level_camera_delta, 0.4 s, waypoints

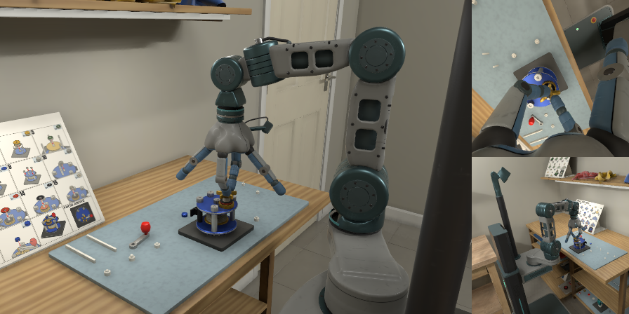R -7 374 875, 0 100 0, -31 0 -95, 7, tips 0 -13 156, 121 0 141, 0 13 156, -120 0 141. Base. Camera 507, 1 32 95, 100 -2 0

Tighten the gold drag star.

R496500498500606500497t500499500i489500508m500498499r511500508 B500500500
